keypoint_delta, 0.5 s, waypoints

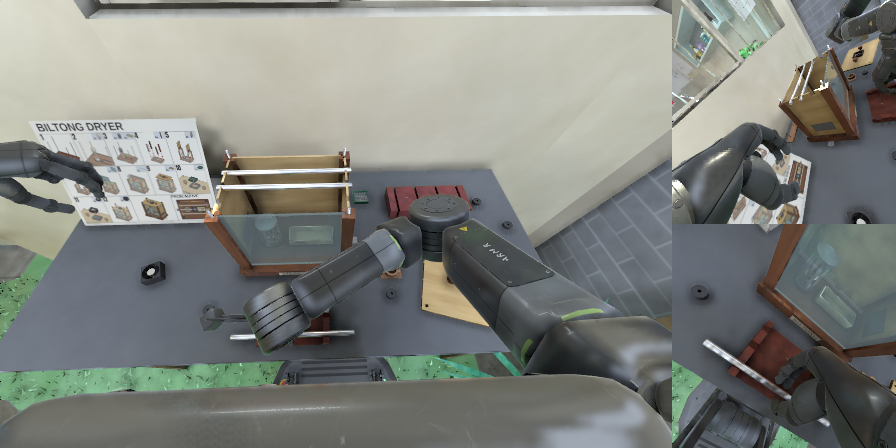R -93 558 89, 2 91 -40, -4 40 91, 21, tips 15 29 125, 23 65 125, 7 64 126, -10 40 66, -21 39 60. L -458 337 275, 16 98 12, -78 20 -59, 40, tips 15 -19 124, 24 -74 126, 6 -74 125, -10 -40 66, -22 -39 60. Base. Head -2 54. Camera 616, 0 84 55, 100 0 0

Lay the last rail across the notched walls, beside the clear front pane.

R498531501500498496500502504t500500500r500500500l500500500 L500500500504499503497501497t500500500i500500500m500500500r500500500l500500500 B500500500 E500500
